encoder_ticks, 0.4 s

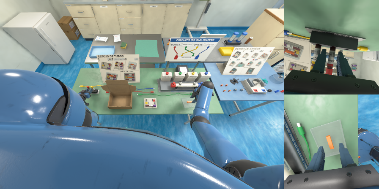R joints 11 29 61 0 -91 -119, 598 -314 916, 0 0 -100, -95 -31 0, 40. L joints 71 20 49 68 -49 -93, 406 689 881, 83 26 -50, -30 95 0, 30. Torso joints 806. Base. Camera 92 20 1714, 45 15 -88, 31 -95 0
2170,2382,2745,2048,1016,696,40,2857,2270,2609,2826,1494,993,30,806,0,0,2048

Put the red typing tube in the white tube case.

2170,2382,2745,2048,1016,696,40,2857,2270,2610,2825,1494,993,12,806,0,0,2048
